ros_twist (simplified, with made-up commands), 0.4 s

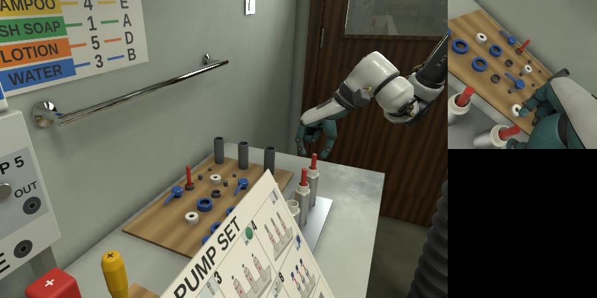R 307 -378 170, 0 0 -100, 52 -85 0, 20, tips 15 22 124, 15 71 126, 7 44 72, -10 40 66, -22 39 59. Base. Camera 891 59 515, -53 -73 -43, -81 59 -3

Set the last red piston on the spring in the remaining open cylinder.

twist: {linear: {x: 0.072, y: -0.100, z: 0.037}, angular: {x: 0.00, y: -0.01, z: 0.16}}
gripper: {position: 0.020}
thumb: {thumb_x: 0.000, thumb_y: 0.000, thumb_z: 0.000}
index: {index_x: 0.000, index_y: 0.000, index_z: 0.000}
middle: {middle_x: 0.000, middle_y: -0.001, middle_z: 0.003}
ring: {ring_x: 0.000, ring_y: 0.000, ring_z: 0.000}
little: {little_x: 0.000, little_y: 0.000, little_z: 0.000}
cmd_vel: {linear: {x: 0.000, y: 0.000}, angular: {z: 0.000}}
